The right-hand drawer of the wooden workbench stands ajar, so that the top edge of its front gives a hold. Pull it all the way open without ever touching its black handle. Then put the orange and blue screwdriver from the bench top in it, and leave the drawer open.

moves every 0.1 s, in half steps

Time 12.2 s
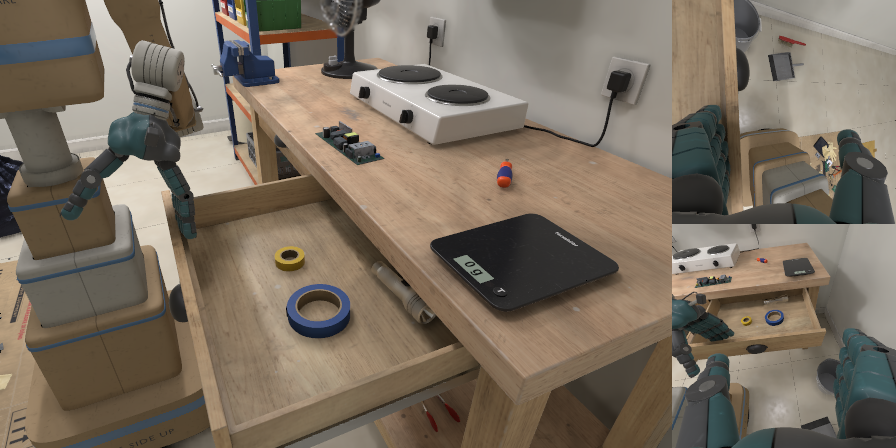C533 R395558342576557531532508406156t500404681i543593684m514593684r486593684l457593684e300548387 L406602419476587456416459465156t500592681i543404681m514404681r486404681l457404681e400589515

L508446503496496506500t500489499i500517502m500517502r500517502
R495496503 L524430508499496503500t500490499i500517502m500517502r500517502
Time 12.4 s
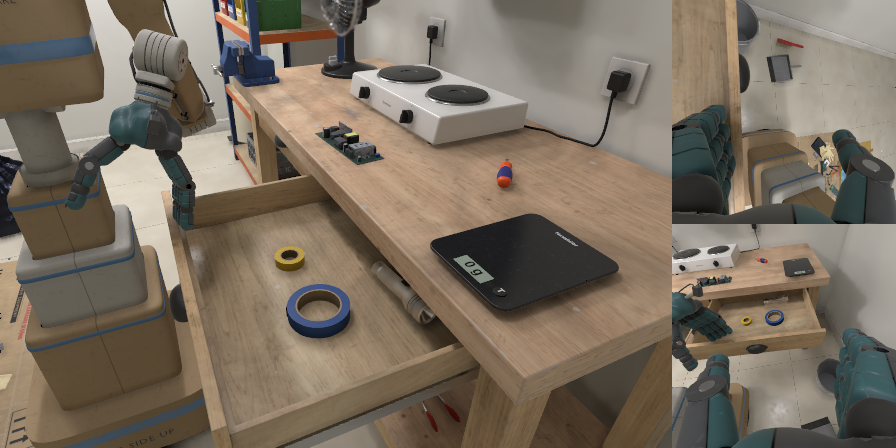C533 R395558342576557531532508406156t500404681i543593684m514593684r486593684l457593684e300548387 L407596420475586455416458466146t500585681i543412683m514412683r486412683l457412683e408587516

L556432516502500495500t500497499i500514501m500514501r500514501
L583442522504504487500t500496499i500506500m500506500r500506500
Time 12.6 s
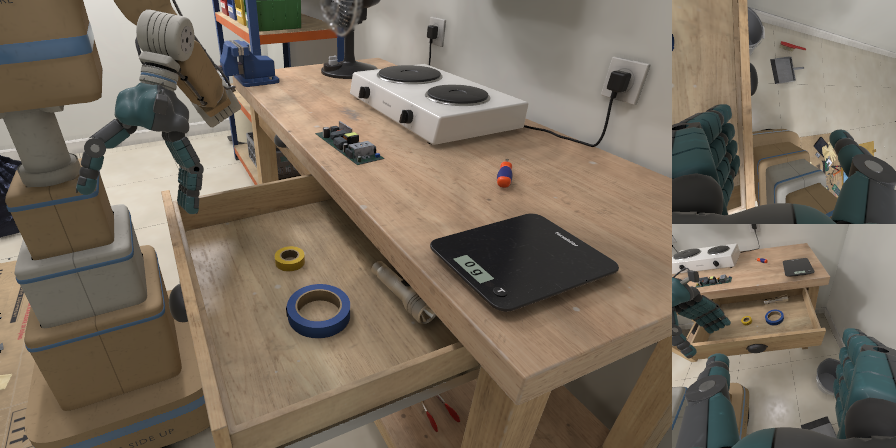C533 R394558341577557531532508406156t500404681i543593684m514593684r486593684l457593684e300548387 L412591421477587456415460465140t500582681i543416683m514416683r486416683l457416683e424581518

R502498504 L600456525506508481500t500497500i500505500m500505500r500505500
L603466526508510476500i500505500m500505500r500505500
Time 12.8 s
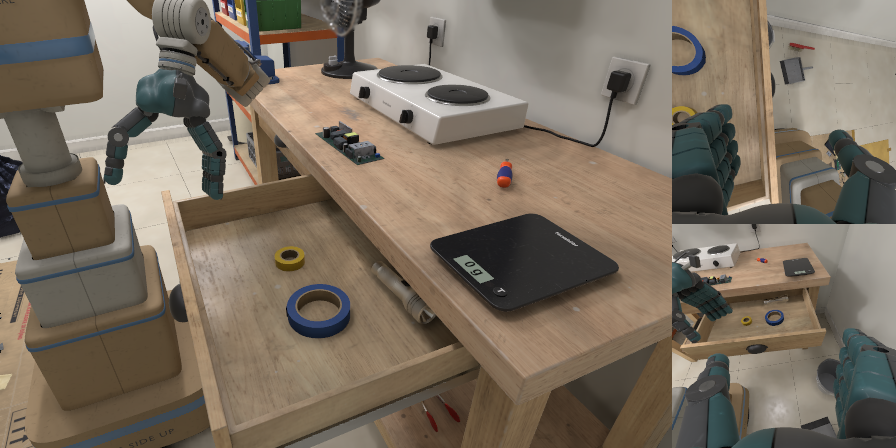C533 R395558342576557531532508406156t500404681i543593684m514593684r486593684l457593684e301548387 L426586424484590460411469467137t500580680i543417684m514417684r486417684l457417684e441569522

L600470525510512470500t500499500
L597470522512512467500
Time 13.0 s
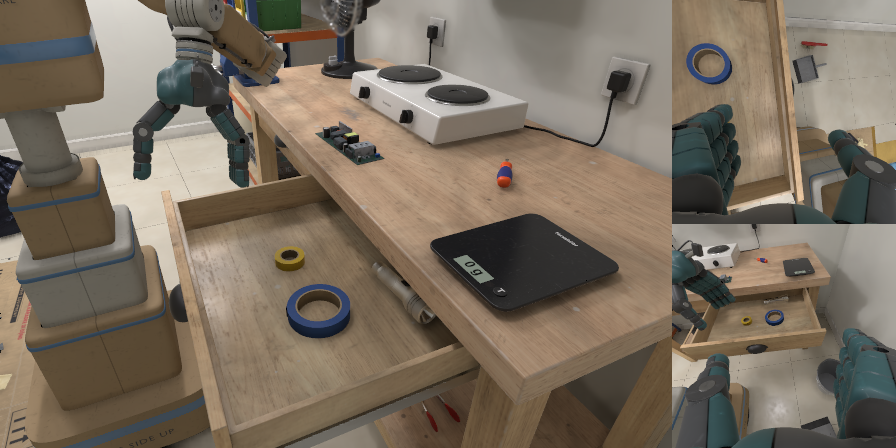C533 R395558342576557531532508406156t500404681i543593684m514593684r486593684l457593684e300548387 L437583427492593464406481471136t500580680i543418684m514418684r486418684l457418684e452558525

L597472522513514469500
R498496501 L600474523513514469500
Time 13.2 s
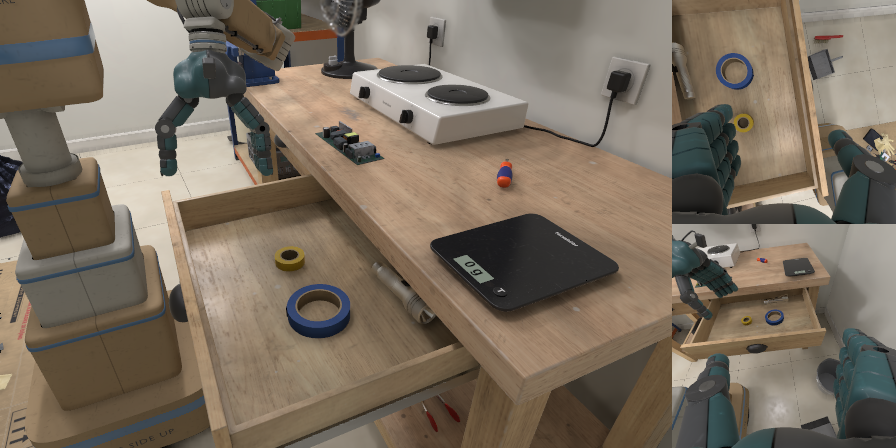C533 R395558342576557531532508406156t500404681i543593684m514593684r486593684l457593684e300548387 L445581428499595468404490474136t500580680i543418684m514418684r486418684l457418684e458549525

R499496503 L601476527514514470500
L602478528512514471500t500497501i500501500m500501500r500501500l500501500
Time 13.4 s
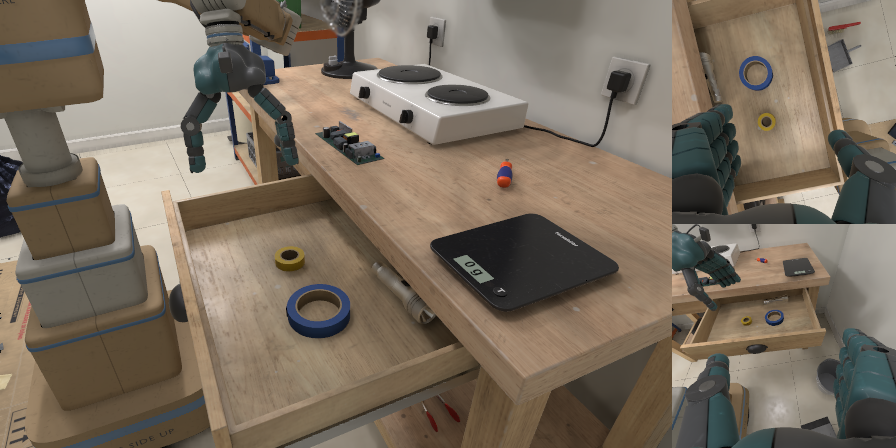C533 R395558342576557531532508406156t500404681i543593684m514593684r486593684l457593684e300548387 L459579432509596473402504481136t500580680i543418684m514418684r486418684l457418684e462541527

L604480527511514474500t500491502i500503501m500503501r500503501l500503501
L602484528511514478500t500499500i500504500m500504500r500504500l500504500
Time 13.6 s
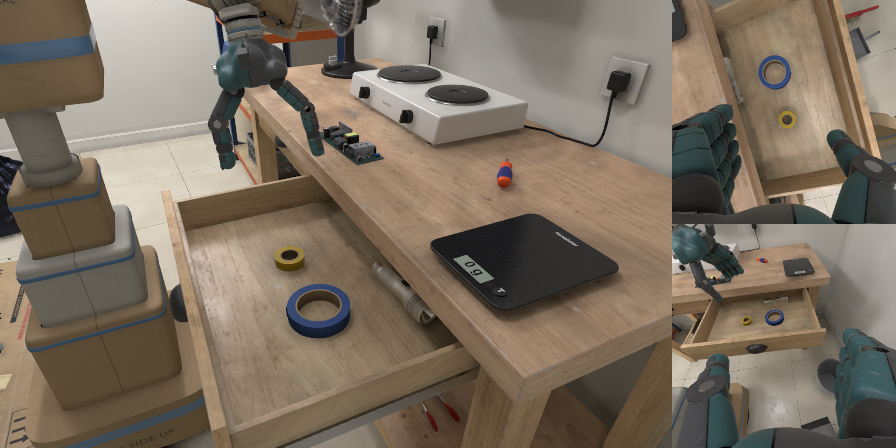C533 R395558342576557531532508406156t500404681i543593684m514593684r486593684l457593684e300548387 L471577434516596477402514487131t500576681i543419684m514419684r486419684l457419684e465533530

L604486527509514482500t500502500
L604488527508514485500t500504499i500503499m500503499r500503499l500503499
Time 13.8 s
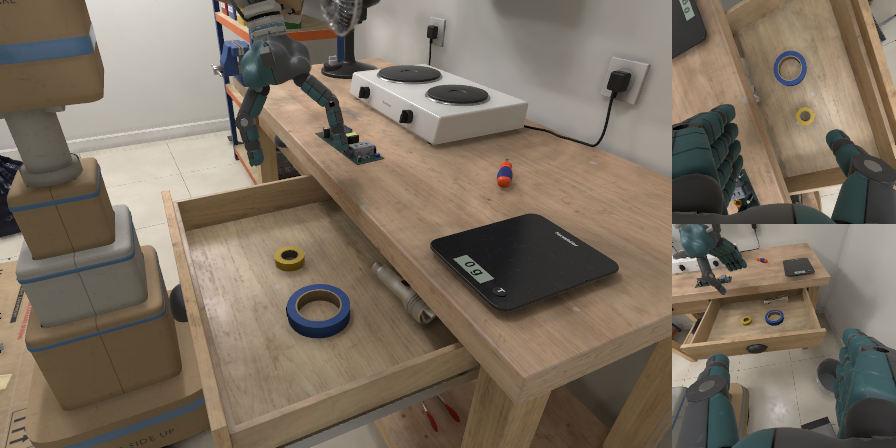C533 R395558342576557531532508406156t500404681i543593684m514593684r486593684l457593684e300548387 L483577437520596479402520494130t500577681i543422684m514422684r486422684l457422684e467526533

L604490527507512487500t500501500i500499500m500499500r500499500l500499500
L603494530505512488500t500493501i500501500m500501500r500501500l500501500
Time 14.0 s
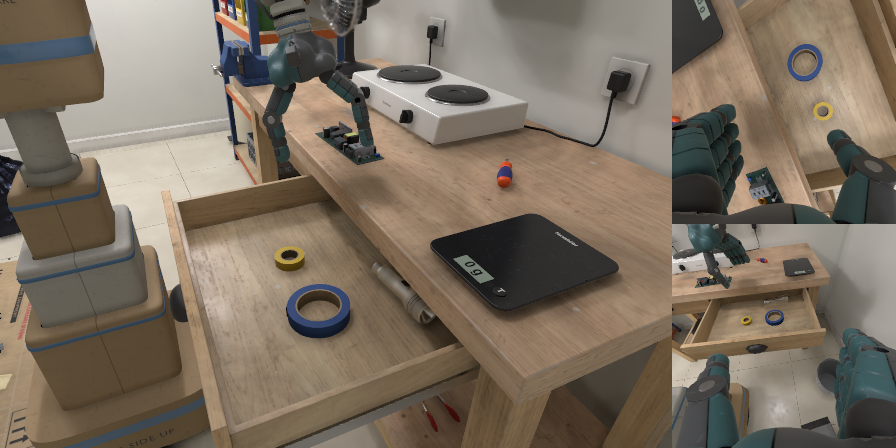C533 R395558342576557531532508406156t500404681i543593684m514593684r486593684l457593684e300548387 L491576439522595480403522498130t500578681i543422684m514422684r486422684l457422684e468520534

L603496530505514488500t500501500i500502500m500502500r500502500l500502500
L603498530506514490500t500498500i500502500m500502500r500502500l500502500
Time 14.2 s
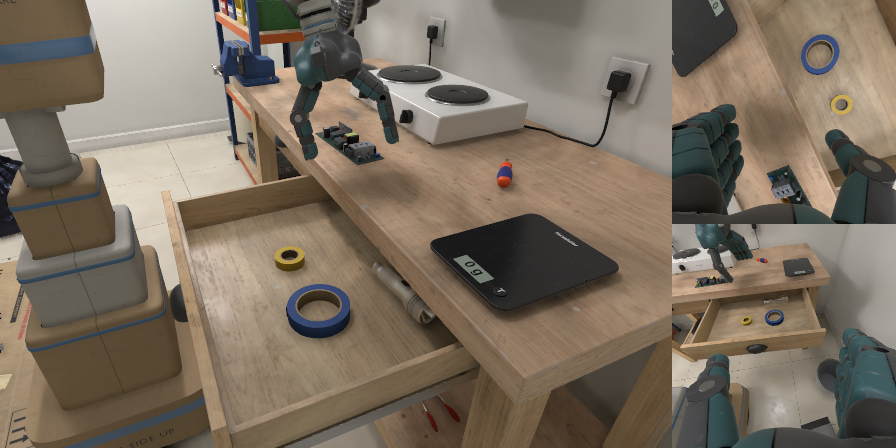C533 R395558342576557531532508406156t500404681i543593684m514593684r486593684l457593684e300548387 L506576442525595481404526505127t500576681i543423684m514423684r486423684l457423684e468516536

L602502528506512490500t500495500i500503500m500503500r500503500l500503500
L602504528507510487500t500503499i500501500m500501500r500501500l500501500
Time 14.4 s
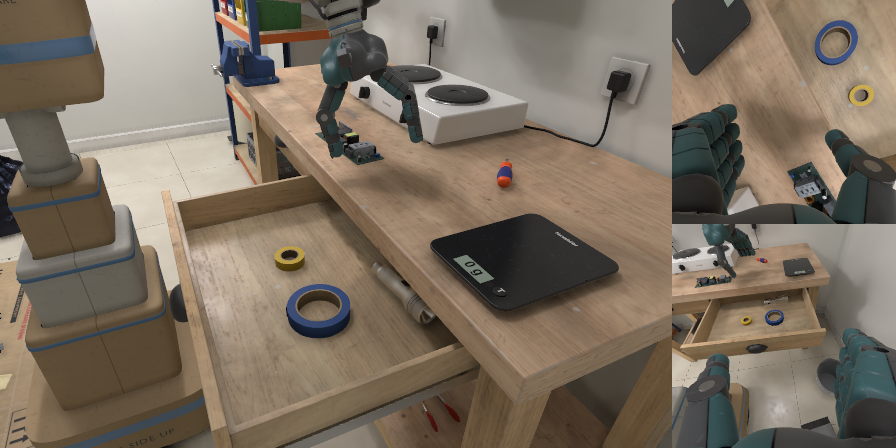C533 R395558342576557531532508406156t500404681i543593684m514593684r486593684l457593684e300548387 L518577445527595482405529511124t500574681i543424684m514424684r486424684l457424684e469516535

L602506528507510487500
L601506529507508487500
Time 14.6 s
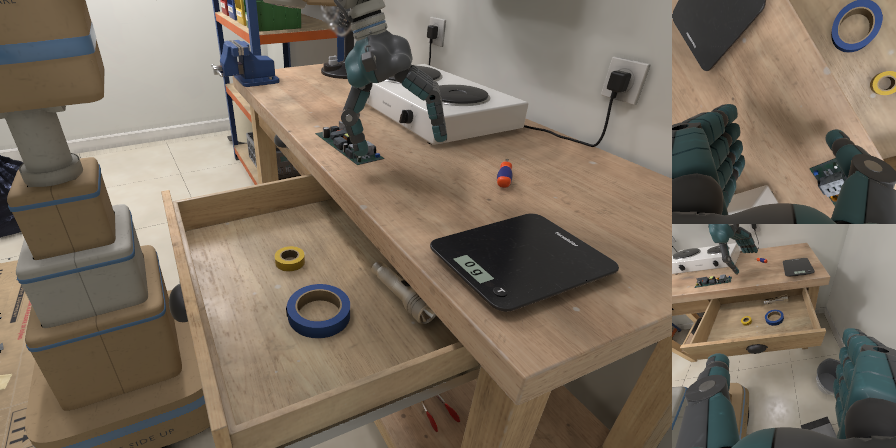C533 R395558342576557531532508406156t500404681i543593684m514593684r486593684l457593684e300548387 L530578448530594484407532515127t500577681i543424684m514424684r486424684l457424684e469518533

L601506529509506486500
L599508526509506486500
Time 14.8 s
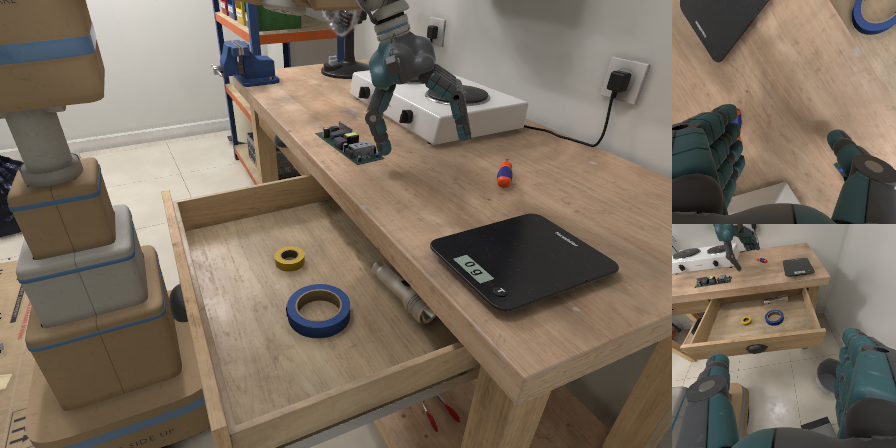C533 R395558342576557531532508406156t500404681i543593684m514593684r486593684l457593684e300548387 L541579451533593486408536519128t500578680i543424684m514424684r486424684l457424684e469521529

L589508524507506487500
L576506522505504488500
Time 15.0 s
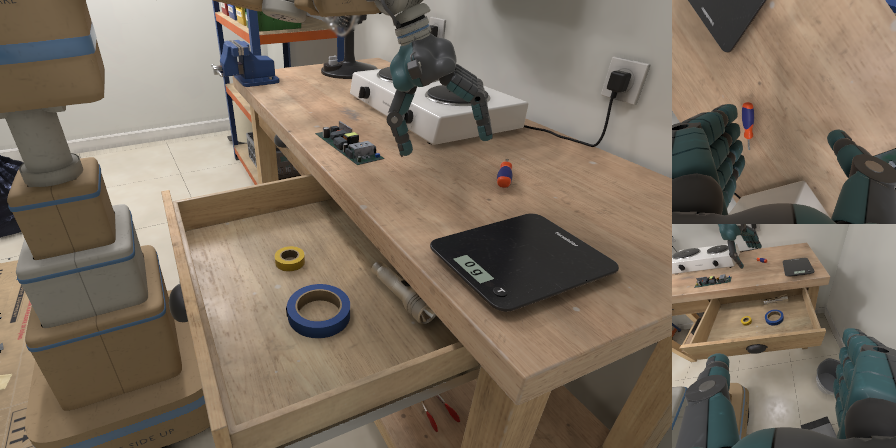C533 R395558342576557531532508406156t500404681i543593684m514593684r486593684l457593684e300548387 L549580453535593487410537522128t500578680i543424684m514424684r486424684l457424684e470524524

L553504516504502491500
L530502510504500494500
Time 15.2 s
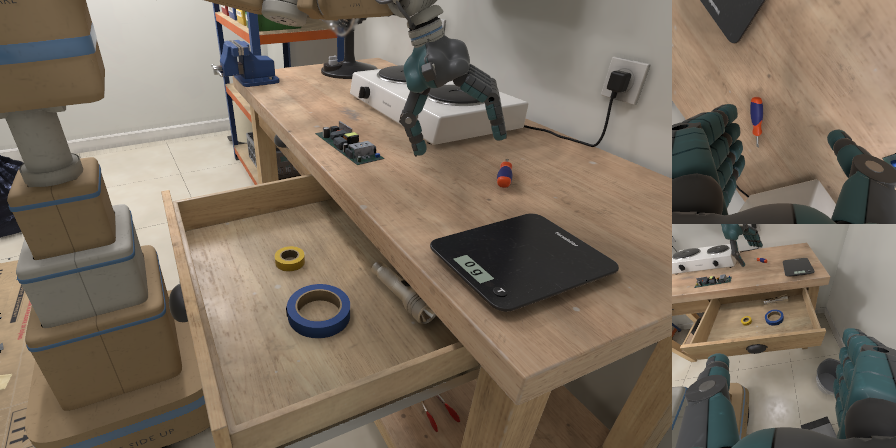C533 R395558342576557531532508406156t500404681i543593684m514593684r486593684l457593684e300548387 L557581455538592488411539524128t500579680i543424684m514424684r486424684l457424684e470525520

L509500504
hold
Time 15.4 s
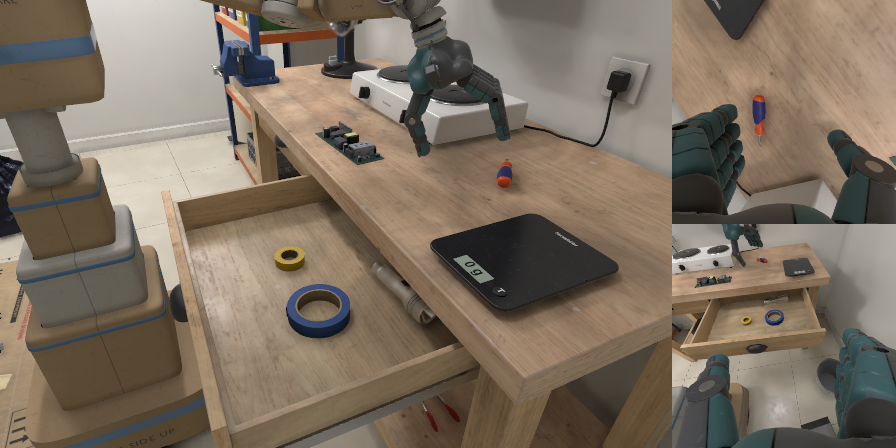C533 R395558342576557531532508406156t500404681i543593684m514593684r486593684l457593684e300548387 L558581455538592489411540524128t500579680i543424684m514424684r486424684l457424684e470525518

hold
hold
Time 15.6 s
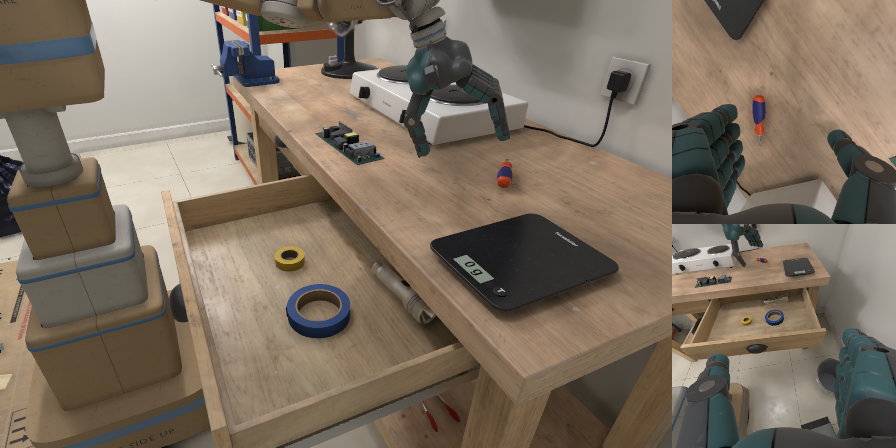C533 R395558342576557531532508406156t500404681i543593684m514593684r486593684l457593684e300548387 L558581455539591489412540523128t500579680i543424684m514424684r486424684l457424684e470525519

hold
Lt500482502
Lt500477503
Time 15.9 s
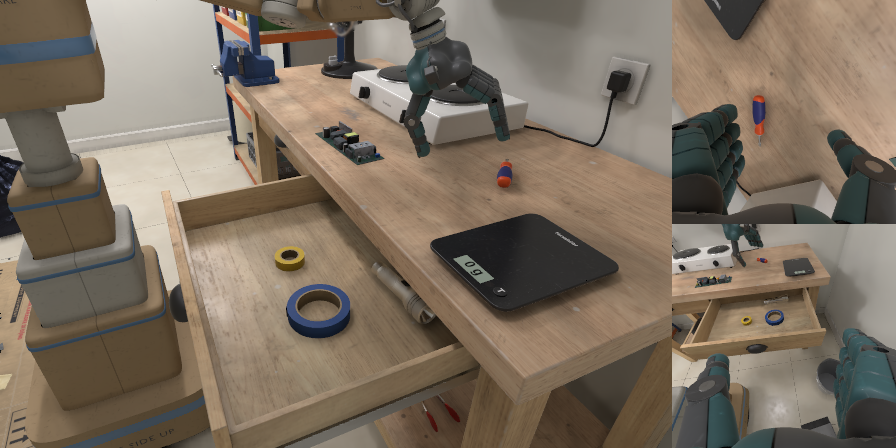C533 R395558342576557531532508406156t500404681i543593684m514593684r486593684l457593684e300548387 L558581455539591489412541523127t500577681i543424684m514424684r486424684l457424684e470525518

Lt500477503
Lt500477501
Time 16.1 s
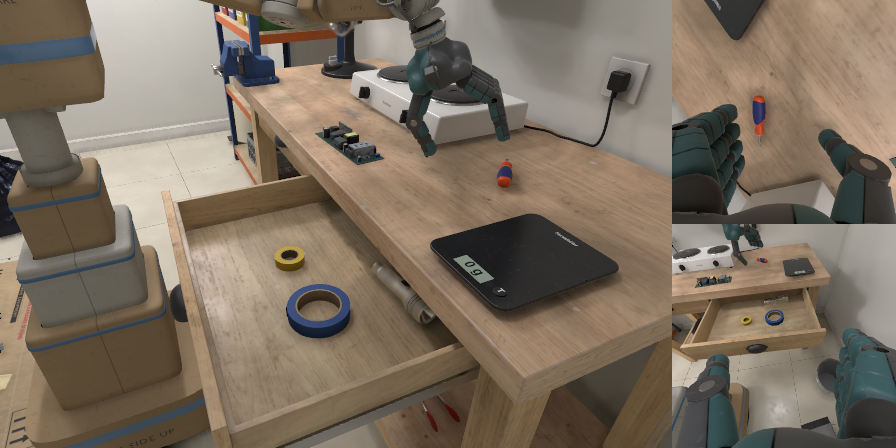C533 R395558342576557531532508406156t500404681i543593684m514593684r486593684l457593684e300548387 L558581455539591489412541523112t500562683i543424684m514424684r486424684l457424684e470525519

Lt500477499
Lt500477498
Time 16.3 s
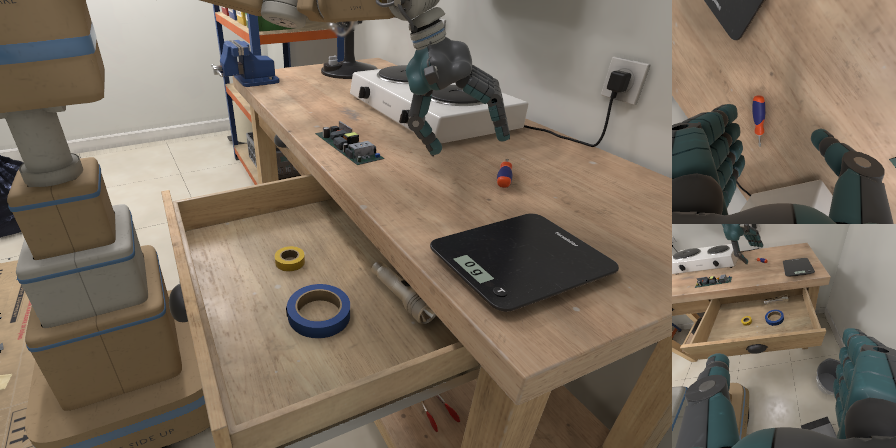C533 R395558342576557531532508406156t500404681i543593684m514593684r486593684l457593684e300548387 L558581455539591489412541523101t500551683i543424684m514424684r486424684l457424684e470525519

Lt500477497
Lt500478496
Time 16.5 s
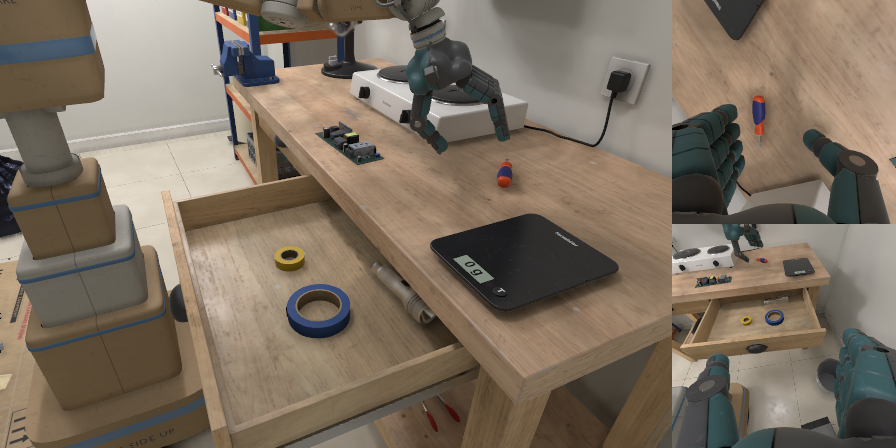C533 R395558342576557531532508406156t500404681i543593684m514593684r486593684l457593684e300548387 L558581455539591489412541523089t500539682i543424684m514424684r486424684l457424684e470525519

Lt500478494
Lt500479493
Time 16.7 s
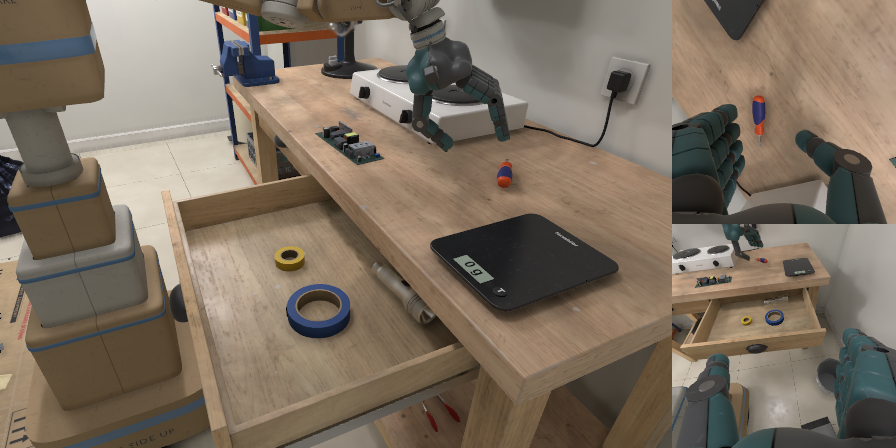C533 R395558342576557531532508406156t500404681i543593684m514593684r486593684l457593684e300548387 L558581455539591489412541523080t500531680i543424684m514424684r486424684l457424684e470525519

Lt500480493
Lt500482493
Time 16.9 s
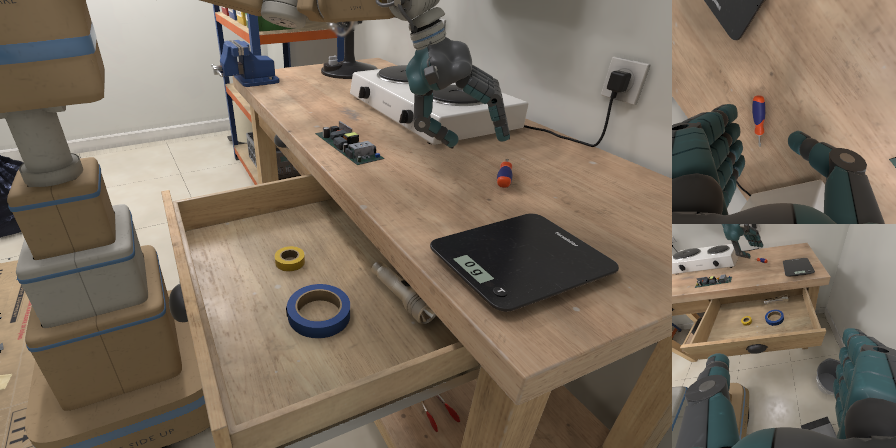C533 R395558342576557531532508406156t500404681i543593684m514593684r486593684l457593684e300548387 L558581455539591489412541523067t500517676i543424684m514424684r486424684l457424684e470525519

Lt500484494
Lt500485495
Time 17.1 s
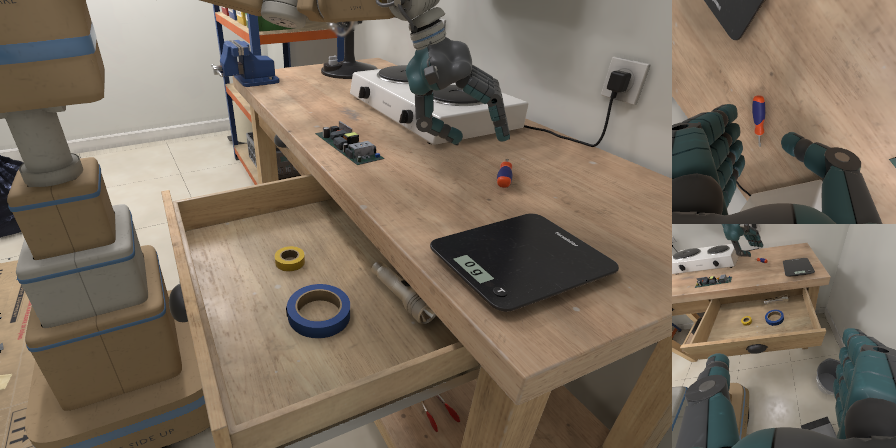C533 R395558342576557531532508406156t500404681i543593684m514593684r486593684l457593684e300548387 L558581455539591489412541523060t500510673i543424684m514424684r486424684l457424684e470525518

L496494502t500486495
L496492502t500486495
